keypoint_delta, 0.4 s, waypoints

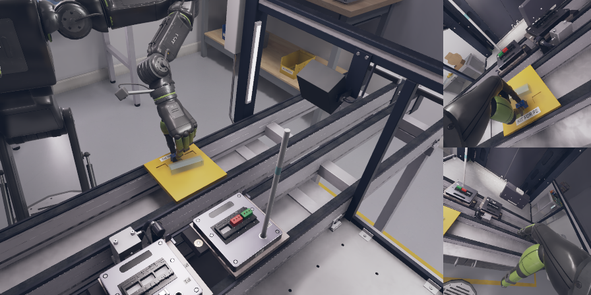R -405 328 604, 0 100 0, 39 0 -92, 96, tips 15 -12 123, 21 106 124, 4 106 125, -13 107 122, -28 104 102. L -84 629 694, 3 100 -4, -63 5 78, 2, tips 15 -34 124, 16 -58 125, 6 -44 69, -10 -40 61, -21 -40 55. Base. Camera 763, 4 66 75, 100 -6 0

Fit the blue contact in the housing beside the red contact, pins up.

R499500501 L523457459503501497497501504t501493498i501507497m500500495r500499496l500499497 B500500500
